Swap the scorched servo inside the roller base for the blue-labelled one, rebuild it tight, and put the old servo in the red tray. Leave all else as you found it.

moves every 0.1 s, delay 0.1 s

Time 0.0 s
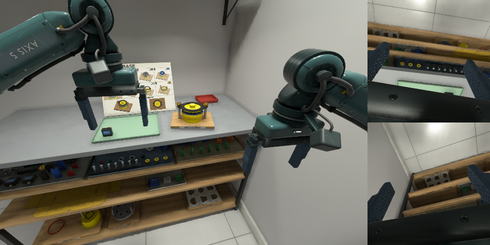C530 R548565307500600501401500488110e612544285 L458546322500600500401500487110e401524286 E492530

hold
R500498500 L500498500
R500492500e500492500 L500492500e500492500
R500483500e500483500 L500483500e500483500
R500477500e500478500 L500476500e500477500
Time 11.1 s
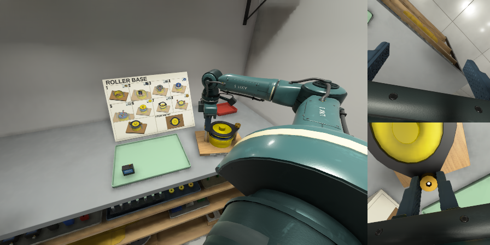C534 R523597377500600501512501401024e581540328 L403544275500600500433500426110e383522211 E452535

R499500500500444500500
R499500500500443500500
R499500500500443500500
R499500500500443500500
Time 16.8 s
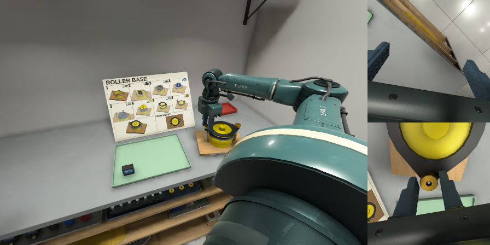C534 R523597377500600500530500405031e581540329 L403544275500600500433500426110e383522211 E452535

hold
R500500500500502500500
hold
hold
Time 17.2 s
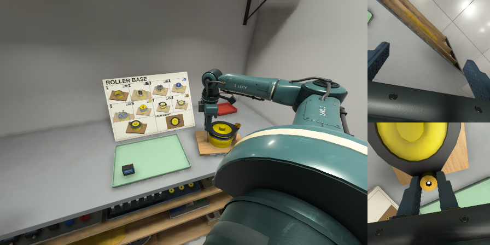C534 R523597377500600500499500400024e581540329 L403544275500600500433500426110e383522211 E452535

hold
hold
R500500500500477500500
R500500500500453500500
R500500500500444500500
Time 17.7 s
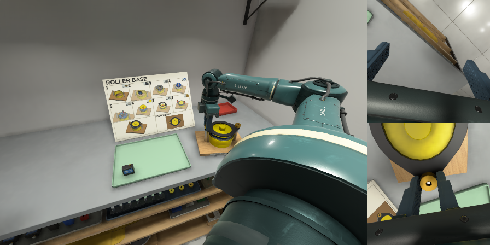C534 R523597377500600500532500405024e581540329 L403544275500600500433500426110e383522211 E452535

R500500500500444500500
R500499500500443500500
R500499500500443500500
R500499500499444500500
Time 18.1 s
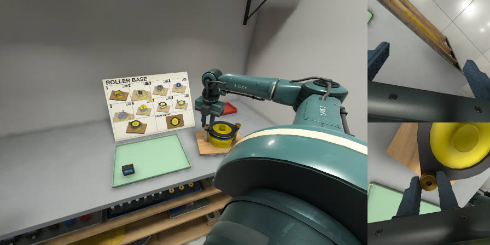C534 R523597377500600501587501451024e581540328 L403544275500600500433500426110e383522210 E452535

R500499500499444500500
R500499500500444500500
R500499500500444500500
R500499500500443500500
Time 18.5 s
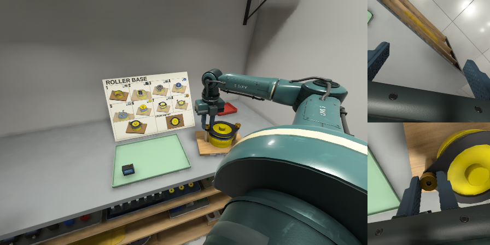C534 R523597377500600500591500542024e581540328 L403544275500600500433500426110e383522210 E452535

R500499500500444500500
R500499500500443500500
R500499500500443500500
R500499500500444500500
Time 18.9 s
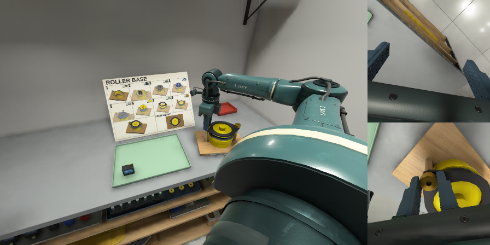C534 R523597377500600500530500595024e581540328 L403544275500600500433500426110e383522210 E452535

R500499500500444500500
R500499500500444500500
R500499500499443500500
R500499500499443500500
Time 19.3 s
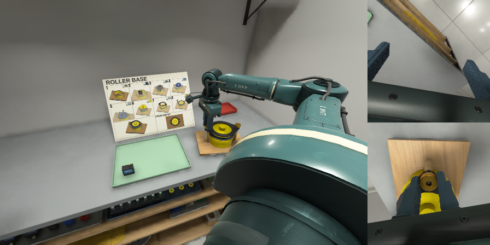C534 R523597377500600501459499591024e581539328 L403544275500600500433500426110e383522210 E452535

R500499500500443500500
R500499500500444500500
R500499500500444500500
R500499500500444500500
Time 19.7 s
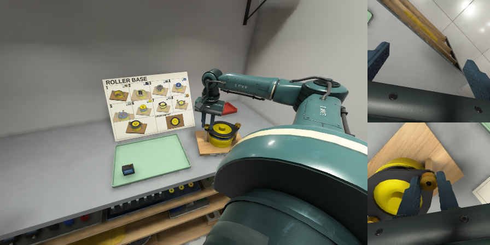C534 R523596377500600501405499531024e581539328 L403544275500600500433500426110e383522210 E452535

R500499500500443500500
R500499500500443500500
R500499500500447500514
R500499500500466500507
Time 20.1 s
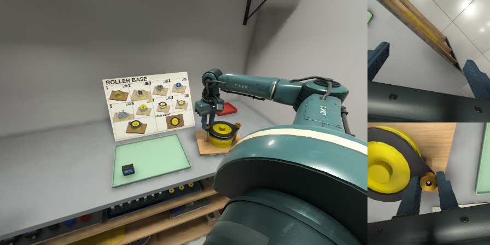C534 R523596377499600501418500443029e581539328 L403544275500600500433500426110e383522210 E452535

hold
hold
hold
hold
R500501500500523500500
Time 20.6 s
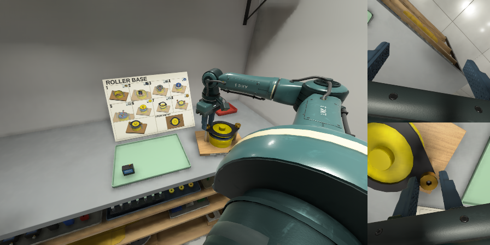C534 R523596377499600501425500434031e581539328 L403544275500600500433500426110e383522211 E452535

R500501500500546500500
R500500500500556500500
R500499500500556500500
R499500500500557500500
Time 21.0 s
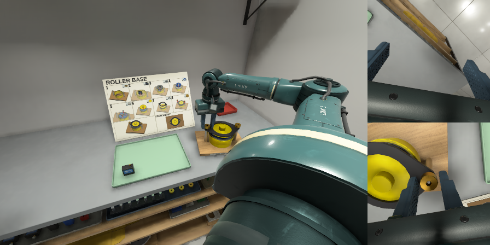C534 R523596377500600501400500503031e581539328 L403544275500600500433500426110e383522211 E452535

R499500500500557500500
R500500500500557500500
R501500500500556500500
R500500500500557500500
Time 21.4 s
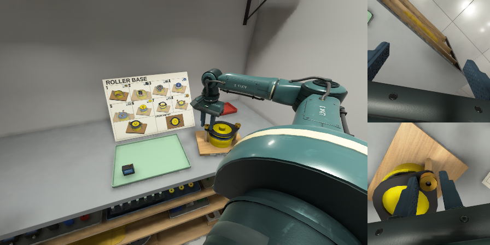C534 R523596377500600500435500576031e581540329 L403544275500600500433500426110e383522211 E452535

R500500500500556500500
R500500500500556500500
R500500500500557500500
R500500500501557500500
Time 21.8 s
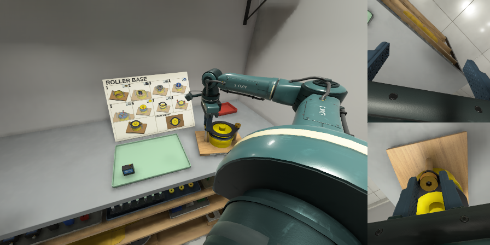C534 R523596377500600500513500599031e581540329 L403544275500600500433500426110e383522211 E452535

R500500500501556500500
R500500500500556500500
R500500500500557500500
R500501500500556500500
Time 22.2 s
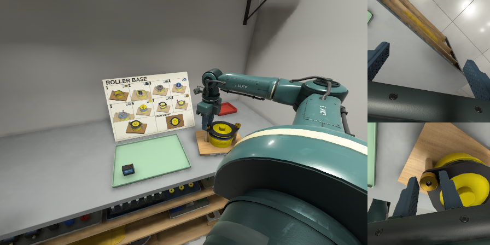C534 R523596377500600500576500565031e581539329 L403544275500600500433500426110e383522211 E452535

R500500500500556500500
R500500500500557500500
R500500500500557500500
R500500500500556500500
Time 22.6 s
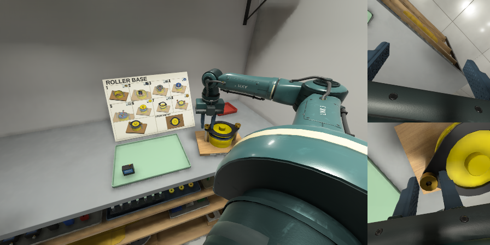C534 R523597377500600500599500487031e581539329 L403544275500600500433500426110e383522211 E452535

R500500500500556500500
R500500500500556500500
R500500500500553500469
R500500500500534500500
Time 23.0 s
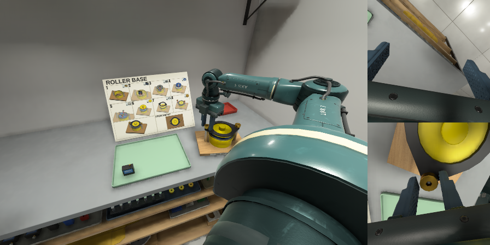C534 R523597377499600500550501413026e581539328 L403544275500600500433500426110e383522211 E452535

R500500500500513500500
hold
hold
R500500500500476500500
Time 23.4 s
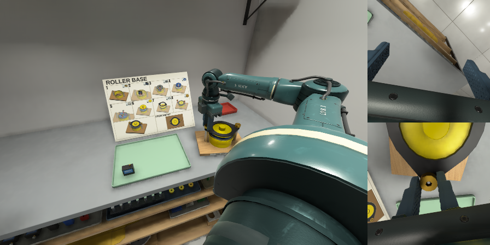C534 R523597377499600500539500408025e581539328 L403544275500600500433500426110e383522211 E452535

R500500500500453500500
R500500500500444500500
R500500500500444500500
R500500500500444500500
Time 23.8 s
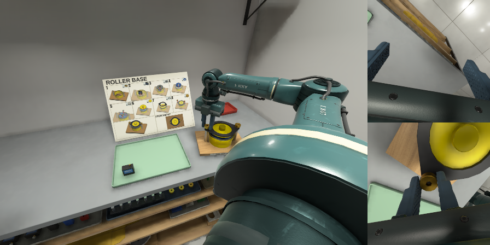C534 R523597377500600500587501451025e581539328 L403544275500600500433500426110e383522211 E452535

R500500500500444500500
R500500500500444500500
R500500500500444500500
R500500500500443500500
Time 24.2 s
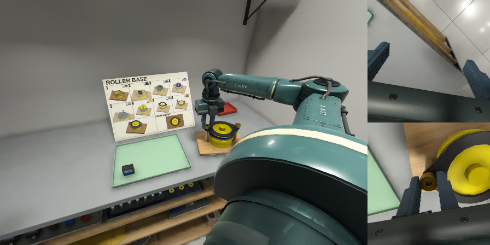C534 R523596377500600500595500531025e581539328 L403544275500600500433500426110e383522211 E452535

R500500500500443500500
R500500500500444500500
R500500500500444500500
R500500500500443500500
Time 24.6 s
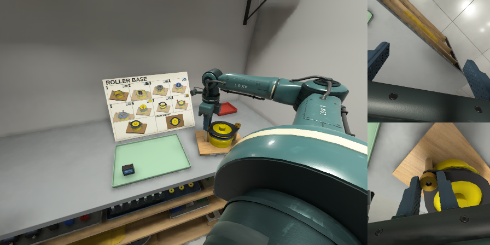C534 R523596377500600500531500595025e581539328 L403544275500600500433500426110e383522211 E452535

R500500500500443500500
R500500500500444500500
R500500500500443500500
R500500500500444500500
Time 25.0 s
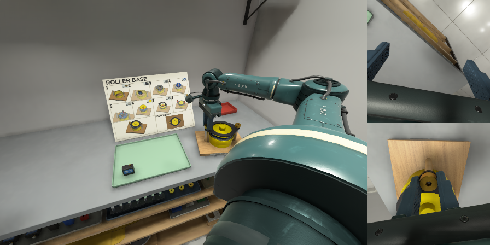C534 R523596377500600500450499587025e581539328 L403544275500600500433500426110e383522211 E452535

R500500500500443500500
R500500500500443500500
R500500500500444500500
R500500500500444500500
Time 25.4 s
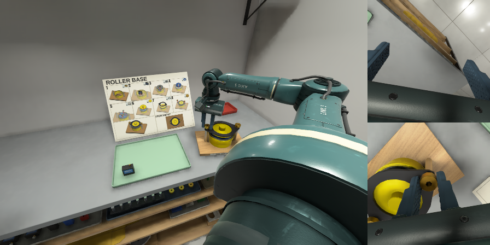C534 R523596377499600500402499521025e581539328 L403544275500600500433500426110e383522211 E452535

R500500500500443500500
R500500500500443500500
R500500500500447500514
R500500500500467500507
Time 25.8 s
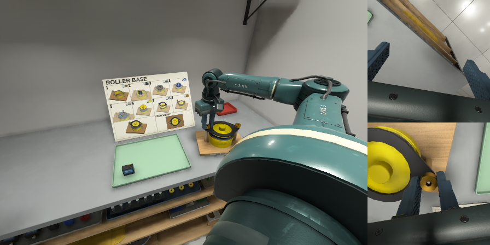C534 R523596377499600500418500443027e581539328 L403544275500600500433500426110e383522211 E452535

R500500500500488500500
hold
hold
hold
R500500500500523500500
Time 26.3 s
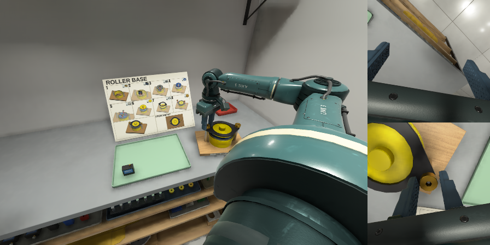C534 R523596377499600500424500435032e581539328 L403544275500600500433500426110e383522211 E452535

R500500500500546500500
R500500500500556500500
R500500500500557500500
R500500500500557500500
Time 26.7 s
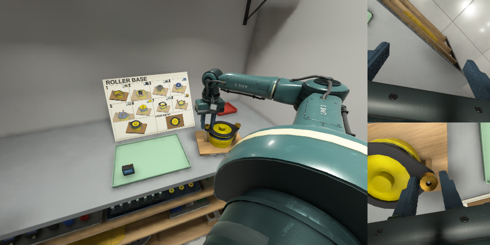C534 R523596377499600500400499503032e581539328 L403544275500600500433500426110e383522211 E452535

R500500500500557500500
R500500500500556500500
R500500500500556500500
R499500500500557500500
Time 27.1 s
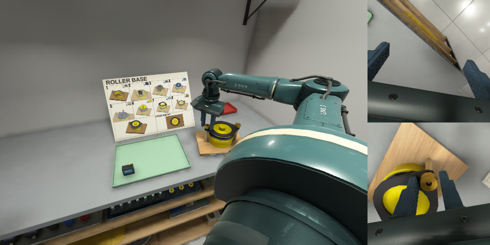C534 R523596377500600500435500576032e581539328 L403544275500600500433500426110e383522211 E452535

R499500500500557500500
R500500500500556500500
R500500500500556500500
R500500500500557500500
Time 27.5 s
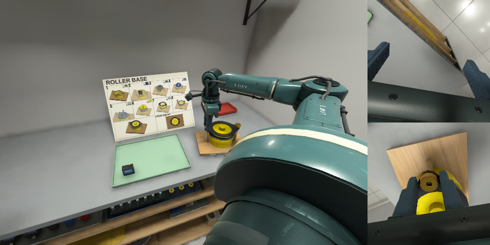C534 R523596377500600500513500599032e581539329 L403544275500600500433500426110e383522211 E452535

R500500500500557500500
R500500500500557500500
R500500500500556500500
R500500500500556500500
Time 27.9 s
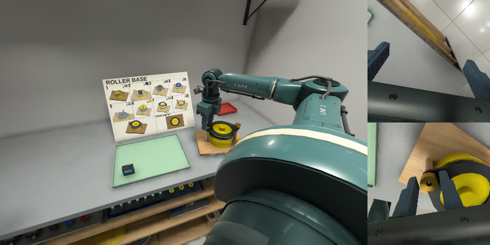C534 R523596377499600500583501556032e581539329 L403544275500600500433500426110e383522211 E452535

R500500500500556500500
R500500500500556499500
R500500500500556499500
R500500500500557500500
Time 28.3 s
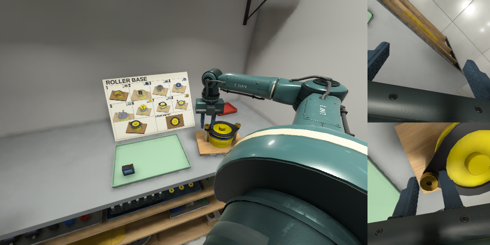C534 R523596377500600500597500477032e581539329 L403544275500600500433500426110e383522211 E452535

R500500500501556500500
R500500500500556500500
R500500500500557500500
R500500500500556500500
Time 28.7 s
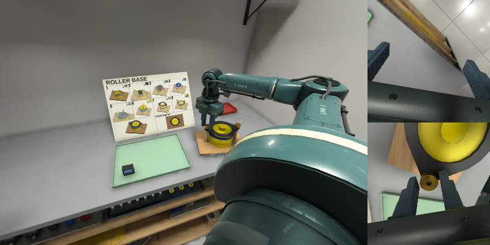C534 R523596377500600500547500412032e581539329 L403544275500600500433500426110e383522211 E452535

R500500500500552500469
R500500500500534500500
R500500500500513500500
hold
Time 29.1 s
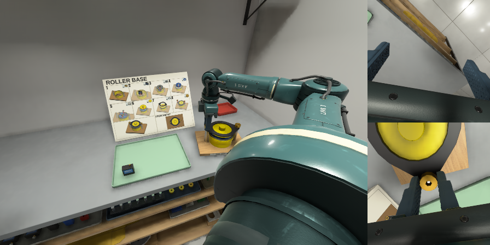C534 R523596377500600500499500400025e581539329 L403544275500600500433500426110e383522211 E452535

hold
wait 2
R500500500500477500500
R500500500500454500500
R500500500500444500500
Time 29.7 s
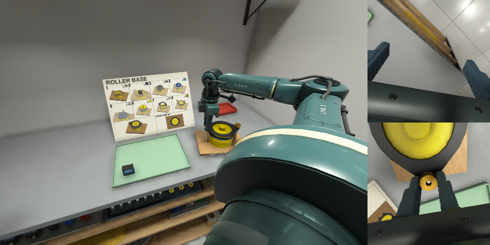C534 R523596377499600500521500402025e581539329 L403544275500600500433500426110e383522211 E452535

R500500500500443500500
R500500500500444500500
R500500500500443500500
R500500500500443500500
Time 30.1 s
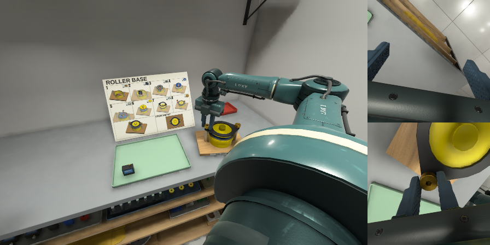C534 R523596377500600500591501459025e581538329 L403544275500600500433500426110e383522211 E452535

R500500500500443500500
R500500500500444500500
R500500500500444500500
R500500500500444500500
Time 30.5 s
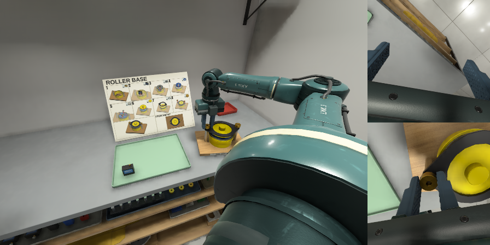C534 R523596377500600500591500541025e581538328 L403544275500600500433500426110e383522211 E452535

R499499500500444500500
R499499500500444500500
R499499500500443500500
R499499500500443500500
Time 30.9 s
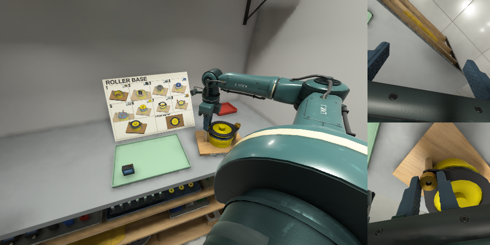C534 R523596377500600500541500591025e581538328 L403544275500600500433500426110e383522210 E452535

R499499500500443500500
R499499500500443500500
R499499500500443500500
R499499500500443500500
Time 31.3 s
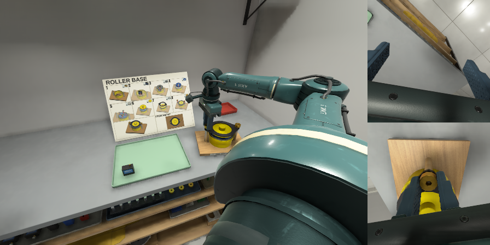C534 R523596377500600500460500591025e581538328 L403544275500600500433500426110e383522210 E452535

R499499500500444500500
R499499499500444500500
R499499499500443500500
R499499499500443500500
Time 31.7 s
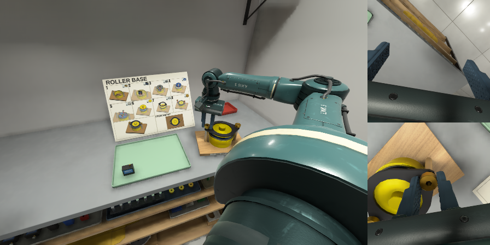C534 R523596377500600501402500521025e581538328 L403544275500600500433500426110e383522210 E452535

R500499499500443500500
R500499499499444500500
R500499499500448500515
R500499499500467500507
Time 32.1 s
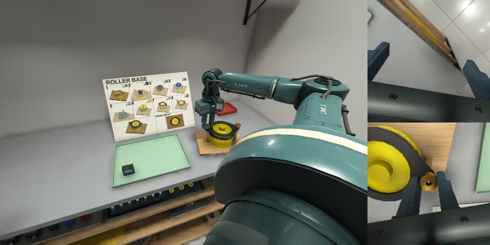C534 R523596377499600501418500443031e581538328 L403544275500600500433500426110e383522210 E452535

R500500500
R500501501500498500500
hold
hold
